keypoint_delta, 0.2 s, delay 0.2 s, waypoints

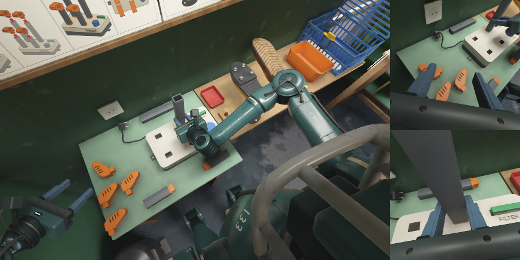R -47 664 365, -44 50 75, 86 0 51, 34. L -325 552 74, 25 61 75, 95 0 -32, 64. Base. Camera 797, 1 90 43, 100 -2 0

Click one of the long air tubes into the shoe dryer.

R500513501512500506488502492 L499500501500501499500501499 B500500500
